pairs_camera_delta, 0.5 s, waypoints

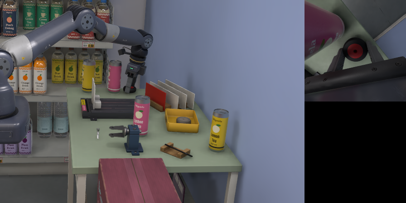R -97 -58 2193, -25 90 36, 26 -30 92, 53. Base. Camera 712, 8 -94 -34

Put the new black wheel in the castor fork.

position x=+13 y=-26 z=-74 rotation rx=-3.5 ry=+25.1 rz=+7.7 grip=-10 | base forward=+0 left=+0 turn_left=+0.0
